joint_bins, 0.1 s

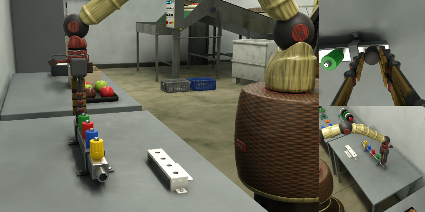R joints 14 32 37 56 0 54 166, 720 -165 922, 0 1 -100, 1 -100 -1, 32. Torso joints 253. Camera 788 1126 1242, -25 -94 -23, -97 26 0

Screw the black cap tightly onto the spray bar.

128 128 128 128 128 128 128 117 128
